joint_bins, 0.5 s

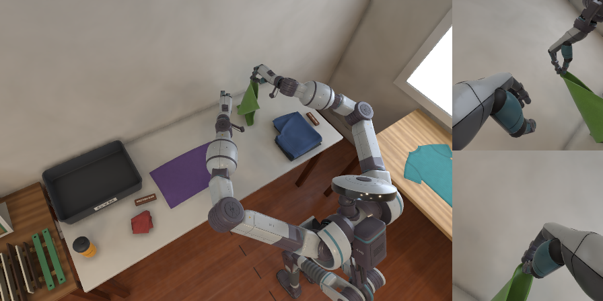R joints 140 33 -84 84 39 -54 61, 1019 -81 397, 63 7 -78, 77 8 63, 0, tips 19 44 154, 30 62 155, 5 64 155. L joints 162 47 -123 93 34 -6 79, 960 161 362, 62 -36 -70, -59 37 -72, 40, tips 21 -28 153, 30 -88 154, 6 -88 155. Torso joints 272. Base. Camera 116 837 1546, 41 -36 -84, -56 -83 8

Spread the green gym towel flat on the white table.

128 122 123 144 117 85 155 0 128 128 128 128 128 128 128 128 128 107 159 148 160 115 113 139 86 128 128 128 128 128 128 128 128 128 129 128 128 128
